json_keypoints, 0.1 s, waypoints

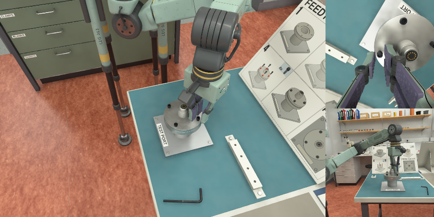R 694 130 104, 0 0 -100, -79 -61 0, 15. Base. Camera 1042 -27 591, -62 11 -78, 19 98 -2
{"arm": {"points": [694.4, 129.7, 224.1, 708.2, 140.6, 104.2, 680.6, 119.1, 104.1]}, "base": [0.0, 0.0, 0.000]}

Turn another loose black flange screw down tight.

{"arm": {"points": [689.9, 126.3, 224.1, 702.5, 136.9, 104.2, 677.2, 117.2, 104.1]}, "base": [-0.1, -0.1, 0.000]}
